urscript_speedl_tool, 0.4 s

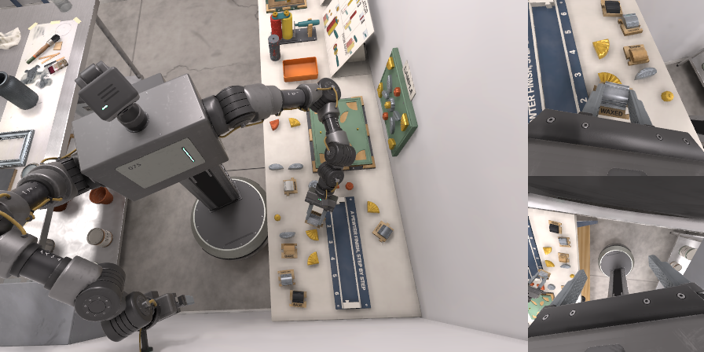R -348 836 -45, 0 100 0, -92 0 -39, 110. L 65 1168 265, -28 74 -61, -91 0 42, 41. Base. Camera 1247, -11 93 36, 99 11 0

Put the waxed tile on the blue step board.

speedl(in_tool([0.000, 0.000, 0.000, 0.00, 0.00, 0.00]), a=5) # right
rq_move(0) # right
speedl(in_tool([0.083, -0.119, 0.075, 0.71, 0.00, -0.80]), a=5) # left
rq_move(186) # left
set_base([0.000, 0.000, 0.000])
